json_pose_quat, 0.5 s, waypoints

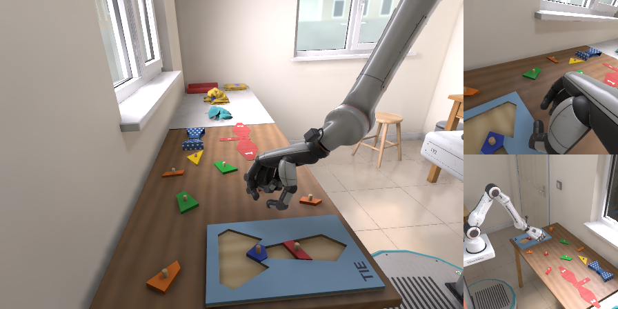R 668 44 70, 32 31 -90, 68 -74 -1, 14, tips 24 42 155, 24 92 156, 9 62 105, -14 57 94, -30 55 84. Base. Camera 726 580 476, 3 -90 -43, -100 -1 -4
{"arm": {"position": [0.668, 0.044, 0.070], "rotation": [0.087, -0.908, -0.352, -0.212], "gripper": 0.014, "thumb": [0.024, 0.042, 0.155], "index": [0.024, 0.092, 0.156], "middle": [0.009, 0.062, 0.105], "ring": [-0.014, 0.057, 0.094], "little": [-0.030, 0.055, 0.084]}, "base": [0.000, 0.000, 0.000]}

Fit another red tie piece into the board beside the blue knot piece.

{"arm": {"position": [0.654, -0.025, 0.068], "rotation": [0.022, -0.970, -0.101, -0.219], "index": [0.024, 0.091, 0.156], "middle": [0.009, 0.062, 0.106]}}
